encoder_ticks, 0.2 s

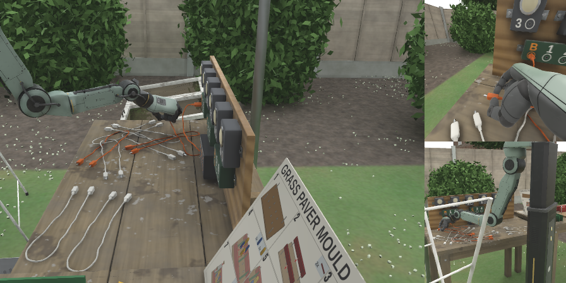R joints 4 17 78 1 -40 39, 779 -3 44, 41 37 -84, 82 -56 15, 2, tips 23 40 129, 25 68 131, 8 53 76, -13 50 68. Torso joints 659. Base. Camera -85 -1376 613, 58 72 -38, 79 -62 3
2091,2241,2934,2060,1592,2491,2,23,40,129,25,68,131,8,53,76,-13,50,68,659,0,0,2048

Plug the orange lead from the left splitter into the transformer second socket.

2066,2173,3075,1939,1510,2653,0,25,61,117,29,49,119,8,54,75,-13,52,67,659,0,0,2048
